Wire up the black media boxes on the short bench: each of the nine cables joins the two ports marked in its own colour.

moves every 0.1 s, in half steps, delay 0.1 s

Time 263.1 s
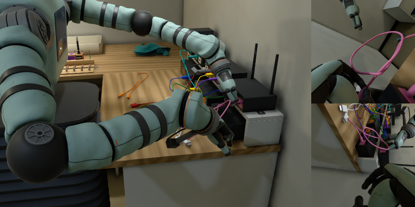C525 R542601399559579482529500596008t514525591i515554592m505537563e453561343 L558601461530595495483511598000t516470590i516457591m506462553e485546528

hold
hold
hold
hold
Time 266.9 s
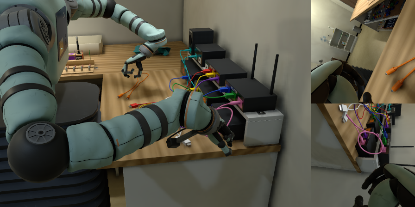C525 R543601400559579482529500596008t514525591i515554592m505537563e453561343 L469608548490594468599510497008t514475591i515446592m505464562e443539593

L481570521502514501500
L493556507
L496536502
hold
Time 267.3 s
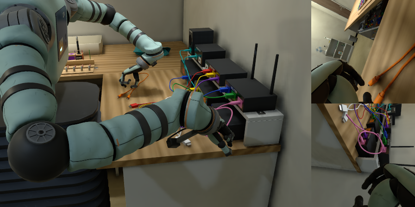C525 R543601400559579482529500596008t514525591i515554592m505537563e453561343 L466622552486594469599511488008t514475591i515446592m505464562e441546592

hold
L498496499
L498498499
hold
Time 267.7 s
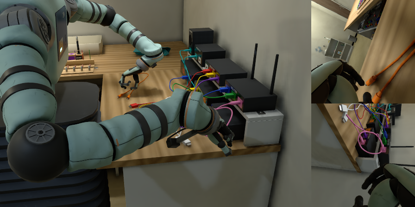C525 R543601400559579482529500596008t514525591i515554592m505537563e452561343 L465623552486594469599511488008t514475591i515446592m505464562e441547592

hold
L501498498
hold
hold
hold
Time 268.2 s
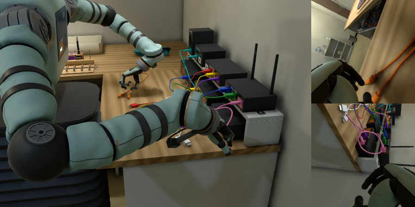C525 R543601400559579482529500596008t514525591i515554592m505537563e452561343 L466623552486594469599511488008t514475591i515446592m505464562e442548592

L500514500501500498500
L501530498503500499500
L501532498503500499500
L500528500503498499500
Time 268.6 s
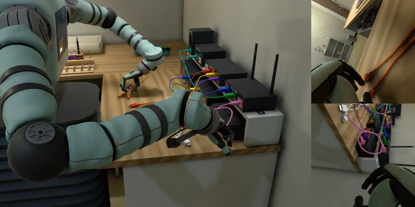C525 R543601400559579482529500596008t514525591i515554592m505537563e452561343 L466628552486595471599511488008t514475591i515446592m505464562e442550591

L497522501
L497514501
hold
Lt501501501
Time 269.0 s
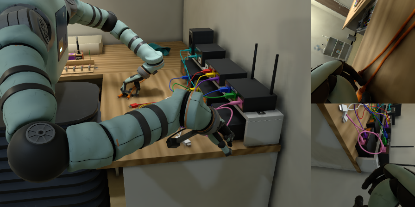C525 R543601399559579482529500596008t514525591i515554592m505537563e452560343 L467632552487595471599510489007t514474589i515446592m505464562e443553590

L496504500
Lt501501502
Lt501500502i500503500
Lt501497502i500505500
hold
Lt501497501i501505500
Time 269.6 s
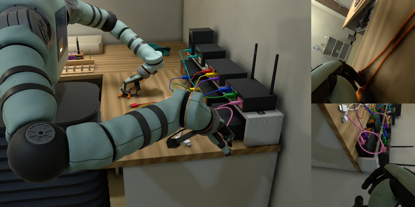C525 R543601399559579482529500596008t514525591i515554592m505537563e453561343 L467632552487595471599510489004t514473589i515449592m505464562e443553590

Li501505500
Li501505500
Lt501503501i501505500
Li500505500
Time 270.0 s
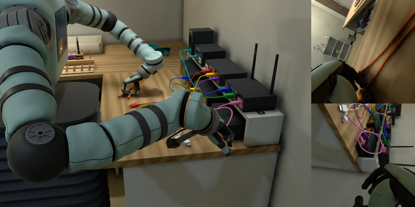C525 R542601399559579482529500596008t514525591i515554592m505537563e453561343 L466632552487595471599510489000t514471590i516453591m505464562e443553590

Lt501501501i499500500
Lt501495499i500503498m500500499
Lt502490496i502507495m500500497
Lt502487494i502511493
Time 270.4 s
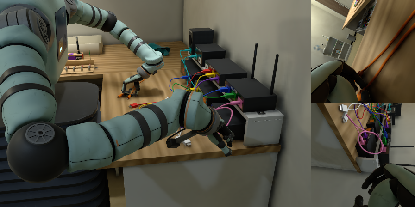C525 R543601399559579482529500596008t514525591i515554592m505537563e453561343 L466632552487595471599510489000t514471589i516455590m505464561e443554589

Li501511494m500500497
L497498501m500500497
L497492501
L497484501t503488495m500500497
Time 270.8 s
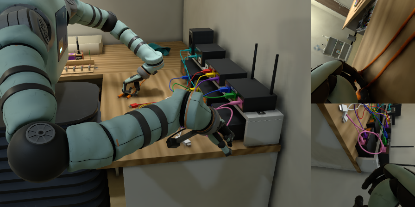C525 R543601400559579482529500596008t514525591i515554592m505537563e453561343 L466632552487595471599511489000t514469589i517456590m505464557e443554589

L498476499t502492497i501508496
L498468499t501495499i500505498m500500498
L497466501t502495498m500500498
L498478499t502494498i501506497m500499498
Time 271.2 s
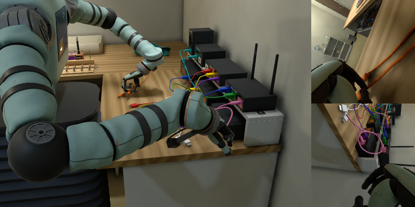C525 R543601400559579482529500596008t514525591i515554592m505537563e452561343 L466627552487595471599510489000t513469590i516456591m505464555e442550591

hold
hold
hold
R491514499501486506500 L509476489500490500500
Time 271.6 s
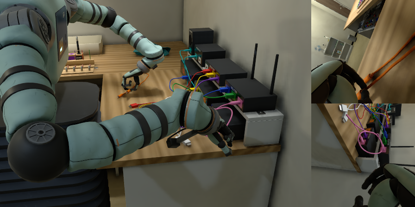C525 R543601400559579482529500596008t514525591i515554592m505537563e452561343 L466625552487595471599511489000t514470590i516456592m505463553e442549591

R482532498502470508500 L523458475503478499500
R482538495502464508500 L544468454503460499500
R483538496501466510500e507510507 L559486438504444500500
R485530497501470510500 L565494432503438502500t502493497i502507496
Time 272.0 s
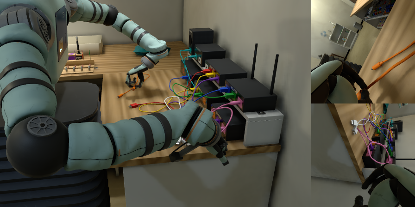C525 R540609399557582495508501600008t514525591i515554592m505537563e453558342 L474619545493595471599510512000t514470590i516456592m505463553e445547591

R487522499502478508500 L568498432502438501500t502491496i502508495
R492510502501488503500 L567498433503438499500t502490495i501510494
L565498432504438500500t502489494i499510493
R497496501 L565498432503436502500t503488494i502512492e523514479
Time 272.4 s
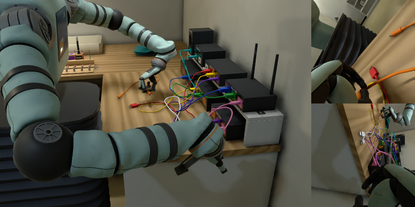C525 R538613400553585503494500600008t514525591i515554592m505537563e454561343 L490619530505596474582511556000t513469590i516456592m505463553e451551586

L568498432502436501500t504486493i503513491e523512479
L569498433502436501500e522514476
L568498434502436501500e523512475
L566500442502436501500
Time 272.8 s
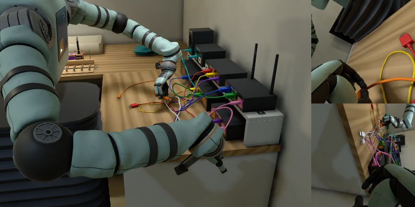C525 R538613400553585503495500600008t514525591i515554592m505537563e454561343 L506620516513597481547511588000t513469590i516456592m505463553e456554581

L564502453502436501500
L562508481500436500500
L560512510498438499500
L557516537498444499500
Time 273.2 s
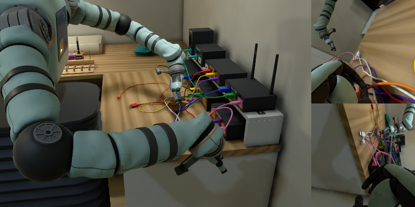C525 R538613399553585503495500600008t514525591i515554592m505537563e454561343 L520621509518598490501510599000t513469590i516456592m505463553e460555577

L554518549501452498500e500496500
L546514539501468498500e507500493
L539508520501486498500e512508484
L522504510501496498500
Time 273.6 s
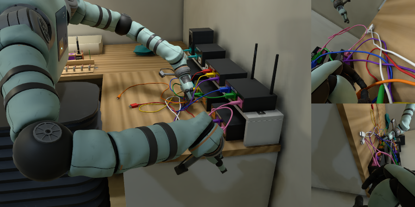C525 R538613400553585503495500600008t514525591i515554592m505537563e454561343 L532625517520598495472511595000t513469590i516456592m505463553e461555576

Lt503490495i502510494m500499499
L499496502t502494497i501507496
hold
hold
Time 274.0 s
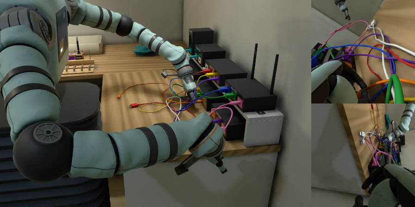C525 R538613400553585503495500600008t514525591i515554592m505537563e454561343 L534625518521598496471510595000t513469590i516456592m505462552e462556575

hold
R498498499
hold
R498498499
hold
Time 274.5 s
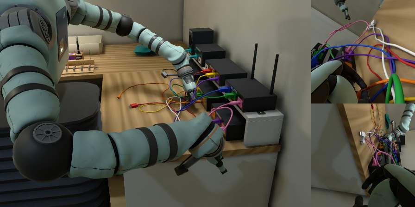C525 R538613399553585503495500600008t514525591i515554592m505537563e454561343 L534625518521598496471510595000t513469590i516456592m505462552e462556575

hold
hold
L502496504500496500500
L507496507499494502500
L506496506499496502500
